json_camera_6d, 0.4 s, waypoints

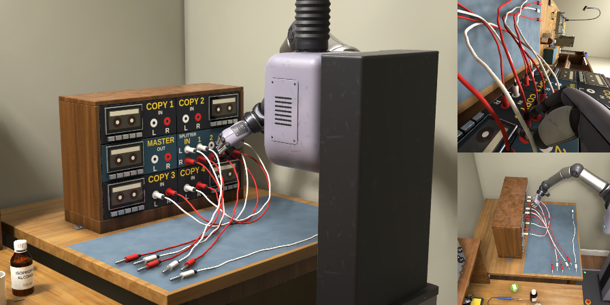R -22 11 1952, -49 64 59, -68 15 -72, 6, tips 14 27 104, 13 54 106, 6 38 52, -8 36 47. Base. Camera 1334, 0 -98 -19
{"arm": {"position": [-0.022, 0.011, 1.952], "rotation": [0.546, 0.753, -0.367, -0.682, 0.145, -0.717], "gripper": 0.006, "thumb": [0.014, 0.027, 0.104], "index": [0.013, 0.054, 0.106], "middle": [0.006, 0.038, 0.052], "ring": [-0.008, 0.036, 0.047]}, "base": [0.000, 0.000, 0.000]}

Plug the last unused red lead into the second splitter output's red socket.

{"arm": {"position": [-0.013, 0.015, 1.940], "rotation": [0.546, 0.753, -0.367, -0.682, 0.145, -0.717], "gripper": 0.009, "thumb": [0.013, 0.024, 0.104], "index": [0.013, 0.056, 0.105], "middle": [0.006, 0.037, 0.057], "ring": [-0.008, 0.034, 0.054]}, "base": [0.000, 0.000, 0.000]}
